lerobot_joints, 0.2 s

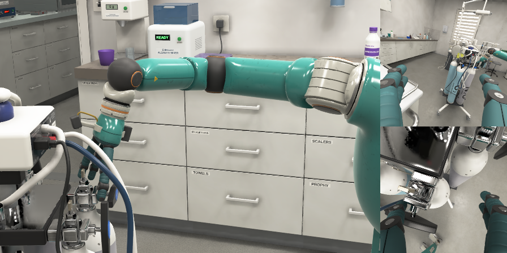R joints -38 65 72 103 -100 81 -56, 251 -704 874, 26 -24 -94, -77 -64 -5, 126, tips 0 -76 145, 12 74 147, -12 74 147. L joints 52 46 17 128 -79 64 -98, 464 121 1082, 33 -94 -7, -93 -34 13, 126, tips 0 75 145, 12 -74 147, -12 -74 147. Torso joints 366. Camera 1217 -155 1311, -91 -31 -28, -32 95 -2
{"right_j1.pos": -38.1, "right_j2.pos": 65.2, "right_j3.pos": 71.7, "right_j4.pos": 103.4, "right_j5.pos": -100.2, "right_j6.pos": 80.6, "right_j7.pos": -56.2, "right_grip.pos": 100, "right_thumb_x.pos": 0.0, "right_thumb_y.pos": -76.3, "right_thumb_z.pos": 145.4, "right_index_x.pos": 11.5, "right_index_y.pos": 73.7, "right_index_z.pos": 146.7, "right_middle_x.pos": -11.5, "right_middle_y.pos": 73.6, "right_middle_z.pos": 146.7, "left_j1.pos": 52.0, "left_j2.pos": 46.5, "left_j3.pos": 16.8, "left_j4.pos": 127.7, "left_j5.pos": -79.2, "left_j6.pos": 64.0, "left_j7.pos": -98.2, "left_grip.pos": 100, "left_thumb_x.pos": 0.0, "left_thumb_y.pos": 75.2, "left_thumb_z.pos": 145.4, "left_index_x.pos": 11.5, "left_index_y.pos": -74.1, "left_index_z.pos": 146.5, "left_middle_x.pos": -11.5, "left_middle_y.pos": -74.1, "left_middle_z.pos": 146.5, "t1.pos": 365.7}

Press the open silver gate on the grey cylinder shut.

{"right_j1.pos": -38.5, "right_j2.pos": 65.3, "right_j3.pos": 73.0, "right_j4.pos": 103.6, "right_j5.pos": -99.8, "right_j6.pos": 81.5, "right_j7.pos": -55.9, "right_grip.pos": 100, "right_thumb_x.pos": 0.0, "right_thumb_y.pos": -75.1, "right_thumb_z.pos": 145.9, "right_index_x.pos": 11.5, "right_index_y.pos": 73.6, "right_index_z.pos": 146.8, "right_middle_x.pos": -11.5, "right_middle_y.pos": 73.6, "right_middle_z.pos": 146.8, "left_j1.pos": 51.9, "left_j2.pos": 46.5, "left_j3.pos": 16.8, "left_j4.pos": 127.7, "left_j5.pos": -79.2, "left_j6.pos": 64.0, "left_j7.pos": -98.2, "left_grip.pos": 100, "left_thumb_x.pos": 0.0, "left_thumb_y.pos": 75.2, "left_thumb_z.pos": 145.4, "left_index_x.pos": 11.5, "left_index_y.pos": -74.1, "left_index_z.pos": 146.5, "left_middle_x.pos": -11.5, "left_middle_y.pos": -74.1, "left_middle_z.pos": 146.5, "t1.pos": 365.7}
